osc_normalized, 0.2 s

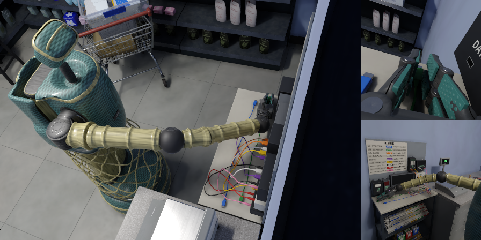R 912 397 29, -1 95 -31, 100 1 0, 15. Base. Camera 1036 -681 1503, -31 46 -83, 92 35 -15

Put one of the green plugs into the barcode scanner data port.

[-0.051, -0.004, 0.161, -0.006, -0.010, 0.016, 1.00, 0.000, 0.000, 0.000]
